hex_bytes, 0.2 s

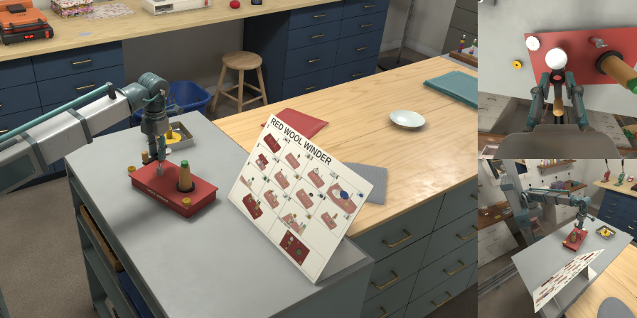R -224 864 1302, 0 100 0, 77 1 -64, 28. Base. Camera 986, 2 56 83, 100 -4 0

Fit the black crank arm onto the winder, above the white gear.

7FD8288277FA8007F4D38800800800
